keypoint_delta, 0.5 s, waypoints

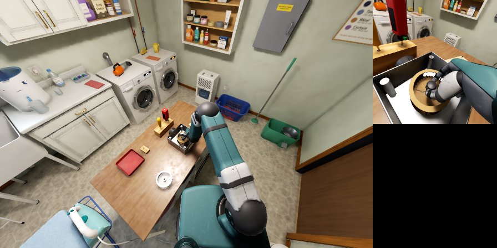R -25 882 577, -45 89 6, 27 7 96, 11, tips 16 28 124, 16 65 125, 6 43 71. Base. Camera 955, 0 78 63, 100 0 0

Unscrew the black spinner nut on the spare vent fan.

R425486509661525496624524471t501516495i501485495m500500495 B500500500
